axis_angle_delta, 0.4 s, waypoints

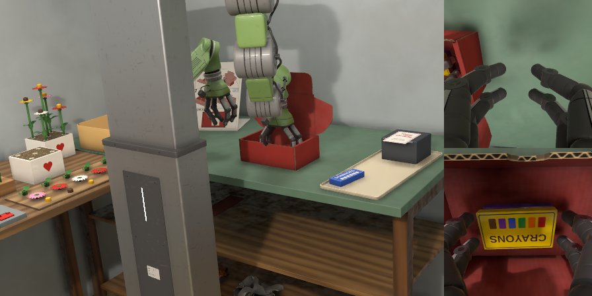R 464 6 33, 0 -1 -100, 1 100 -1, 107, tips 19 -62 146, 18 61 147, -18 61 147, -18 -62 146. L 429 225 130, 10 -7 -99, 1 100 -7, 30, tips 18 23 147, 18 -23 147, -18 -23 147, -18 23 146. Base. Camera -1084 -1077 629, 72 63 -29, 63 -77 -9

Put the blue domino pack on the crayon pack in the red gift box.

right position: -0.1 -0.5 6.4; rotation: 0.48 -0.81 -0.34 0.1; gripper: 10.9; thumb: 0.0 0.0 0.0; index: 0.0 0.1 0.0; middle: 0.0 0.1 0.0; ring: 0.0 -0.1 0.0
left position: 0.0 0.0 0.0; rotation: 1.00 -0.02 0.02 0.1; gripper: 3.0; thumb: 0.0 0.0 -0.1; index: 0.0 -0.1 0.0; middle: 0.0 0.0 0.0; ring: 0.0 0.0 0.0
base: 0.0 0.0 0.0
